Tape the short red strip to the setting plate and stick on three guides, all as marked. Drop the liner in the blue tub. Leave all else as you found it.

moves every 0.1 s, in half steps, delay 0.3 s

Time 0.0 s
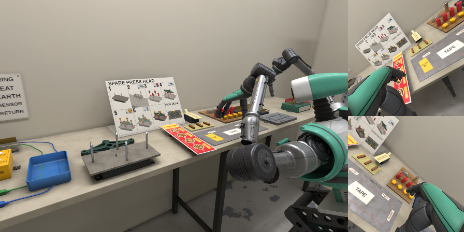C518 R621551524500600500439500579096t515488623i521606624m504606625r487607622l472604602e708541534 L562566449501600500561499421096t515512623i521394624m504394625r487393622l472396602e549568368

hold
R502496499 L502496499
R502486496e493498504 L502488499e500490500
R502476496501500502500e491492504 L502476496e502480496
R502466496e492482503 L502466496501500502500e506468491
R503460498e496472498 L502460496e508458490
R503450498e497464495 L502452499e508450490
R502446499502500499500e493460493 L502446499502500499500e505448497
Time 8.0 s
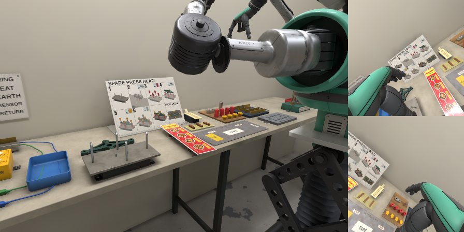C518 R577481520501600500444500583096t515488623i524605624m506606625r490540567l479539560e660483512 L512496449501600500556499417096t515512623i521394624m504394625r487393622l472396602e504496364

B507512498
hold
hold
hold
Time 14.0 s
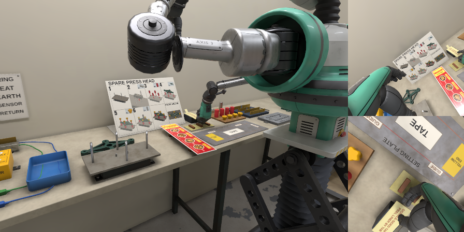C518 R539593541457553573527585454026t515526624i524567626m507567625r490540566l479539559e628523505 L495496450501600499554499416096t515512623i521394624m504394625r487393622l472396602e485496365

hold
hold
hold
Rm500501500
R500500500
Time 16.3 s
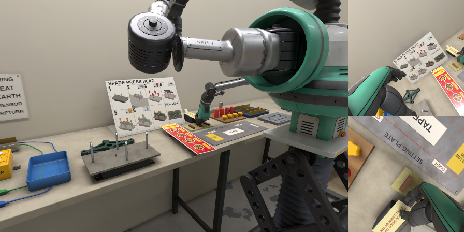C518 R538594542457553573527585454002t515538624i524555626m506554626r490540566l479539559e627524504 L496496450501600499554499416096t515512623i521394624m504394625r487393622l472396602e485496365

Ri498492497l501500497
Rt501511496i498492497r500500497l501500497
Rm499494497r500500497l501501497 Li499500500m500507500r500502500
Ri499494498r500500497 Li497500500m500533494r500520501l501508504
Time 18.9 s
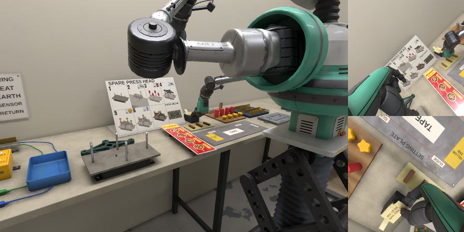C518 R535583546456548576524588459000t515541623i524553626m506553626r490543556l478542551e627518505 L503510456500600499531499405046t515497624i515415625m506457574r490460567l479461560e486500361

R477426540 L541576532500540500500t500490500i500512500
R480422536502504501500i499494498m499494497 L541578532502540501500t500491500i500512500
R490428515494518498500 L544578532503542500500t500491500i501512500
R499440492488534495500 L544578532503542500500t500489500i500506500
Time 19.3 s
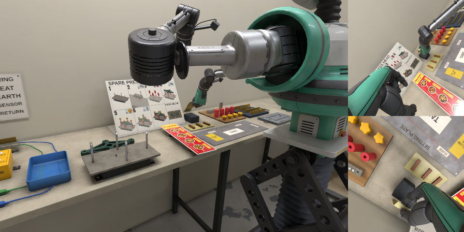C518 R531568554453538580519593467000t515540623i524552626m506552625r490543556l478542551e626513506 L511525462500600500505500400027t515485625i515430626m506457574r490460567l479461560e486504362

R505448478484544494500 L544578532501542498500t500489500i500505500
R506450477482550493500 L542578530501540498500t500488500e500532534
R511452478481552495500 L542578530501540498500t500493498i501510497m500500499r500500499
R513452475481554497500 L542576530503540500500t500498500i500501500m500499500
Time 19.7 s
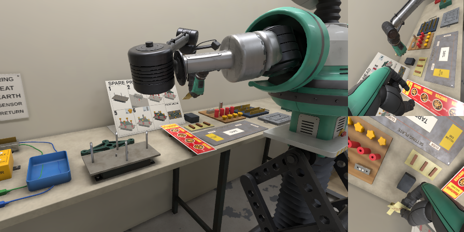C518 R530557555467543584515590460000t515540623i524552626m505552625r490543556l478542551e621509505 L519538467500600501479501402011t515475625i516440626m506457574r490460567l479461560e486509366

R515450473482554500500 L544576532503540500500t500497499i500502499
R516452472480556502500 L542574530502540501500t501489497i502508497m500500498r500500498l500500498
R517454473482558503500 L541572529502540501500t500499500i500498500m500500501r500500501l501500500
R520456473483560504500e473468480 L539570528501538498500t500498500i500501500m500501500r500499500
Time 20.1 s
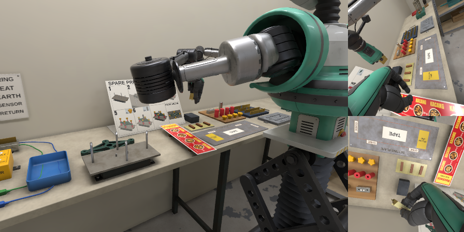C518 R534548550499555584500584445000t515540623i524552626m505552625r490543556l478542551e611504501 L528554473501600502453502412001t515466624i516445625m506456574r490460566l479461560e486516373

R523458470489562504500e485470487 L538568526501536498500t499503502i498494502m500500501r500500501l500500501
R524460468492564504500 L538564526503534500500
R525464467496566502500 L535560524502532501500
R528466466499566502500 L532554521500530500500
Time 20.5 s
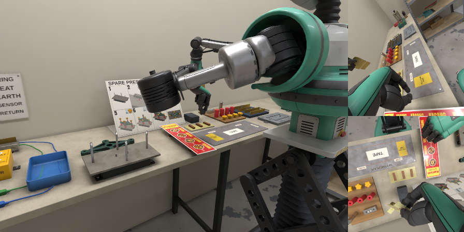C518 R539539544529565570475576440000t515540623i524552626m505552625r490543556l478542551e604498496 L536569479503600502431503428000t515463624i517446625m506457574r490460566l479461559e489525383

R530470468500568500500 L520534514500518500500i500499500
R533474467500568500500
R531476466500570500500e523482516
R530480468501566498500e530476517 L498498499500500500500
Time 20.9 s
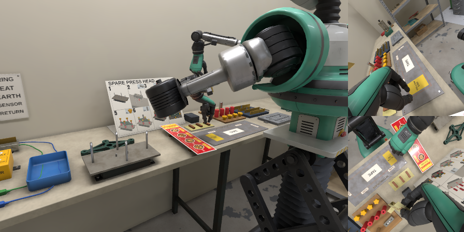C518 R546531535558567546447574458000t515540623i524552626m505552625r490543556l478542551e604494496 L543581484503600501416503445000t515464625i516443626m506456574r490460566l478461559e494532394

R522488480501544498500e522482514
R509496492500518500500
hold
hold
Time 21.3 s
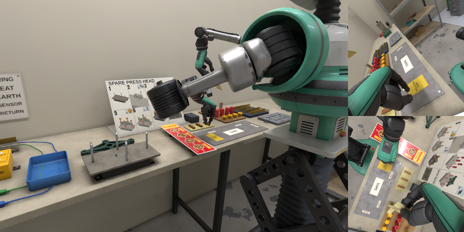C518 R552528528572567518435575484000t515540623i524552626m505552625r490543556l478542551e609491499 L543581484503600502416503446000t515464625i516442625m506456574r490460566l478461559e494533394

hold
hold
hold
R503498497500504500500
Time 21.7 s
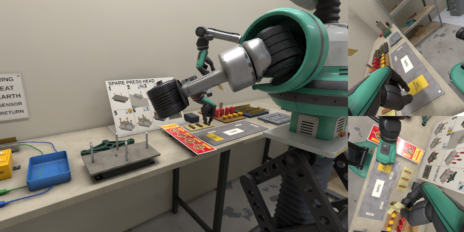C518 R552528528572567517435574485000t515540623i524552626m505552625r490543556l478542551e609491499 L543581484503600502416503446000t515464625i516442625m506456574r490460566l478461559e494533394

R514496486500526500500e519488511
R528492476500552500500e540478521
R537492471500568500500e555468525
R538496470499572502500e561480527
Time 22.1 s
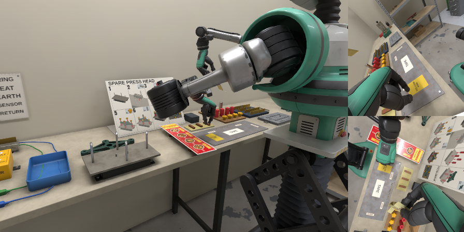C518 R553527528573567516435574486000t515540623i524552626m505552625r490543556l478542551e609491499 L543581484503600502416503446000t515464625i516442625m506456574r490460566l478461559e494533394

R537496471499572502500e563480527
R537506471499572502500e569494527
R536506473500572500500e570498525
R536512473498572499500e570504522
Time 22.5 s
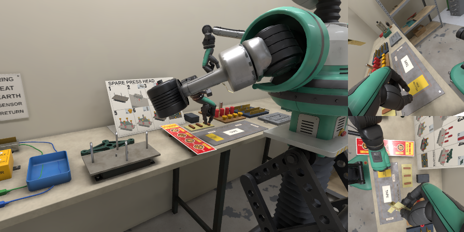C518 R560526521572567482435574516000t515540623i524552626m505552625r490543556l478542551e619486504 L543581484503600502416503445000t515464625i516442625m506456574r490460566l478461559e494532394

R536516476498570499500
R535518477500570500500
R534524479500570500500
R534528479500570500500
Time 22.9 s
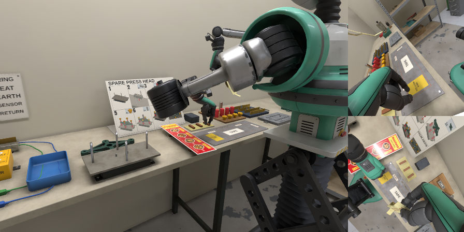C518 R567529513552567447453574548000t515540623i524552626m505552625r490543556l478542551e637486509 L543581484503600502416503445000t515464625i516442625m506456574r490460566l478461559e494532394

R531530482498568499500i498493497
R527532483497568500500e568512500
R524536486494566500500
R523540488492564501500
